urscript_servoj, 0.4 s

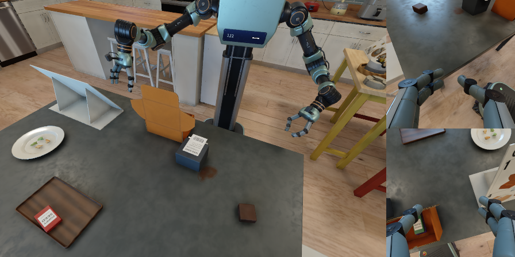R joints 25 54 93 46 -97 118, 546 -537 1017, 34 -14 -93, -45 -89 -3, 104, tips 0 -61 146, 12 60 147, -12 60 147. L joints -6 41 101 74 -61 39, 498 304 846, 46 -54 -70, -77 -64 0, 25, tips 0 21 145, 12 -20 147, -12 -20 147. Torso joints 713. Base. Camera 1226 -71 1469, -71 -12 -69, -20 98 3
servoj([0.4380, 0.9456, 1.6247, 0.8115, -1.6918, 2.0533]) # right
rq_move(45) # right
set_thumb([0.000, -0.061, 0.146]) # right
set_index([0.012, 0.060, 0.147]) # right
set_middle([-0.012, 0.060, 0.147]) # right
servoj([-0.1021, 0.7215, 1.7674, 1.2980, -1.0563, 0.6812]) # left
rq_move(205) # left
set_thumb([0.000, 0.021, 0.145]) # left
set_index([0.012, -0.020, 0.147]) # left
set_middle([-0.012, -0.020, 0.147]) # left
set_torso([0.713])
set_base([0.000, 0.000, 0.0000])

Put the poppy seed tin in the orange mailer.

servoj([0.4426, 0.9402, 1.6171, 0.8064, -1.6933, 2.0472]) # right
set_index([0.012, 0.060, 0.146]) # right
servoj([-0.0982, 0.7168, 1.7664, 1.2922, -1.0609, 0.6828]) # left
rq_move(206) # left
set_thumb([0.000, 0.022, 0.145]) # left
set_base([0.056, -0.074, 0.1270])
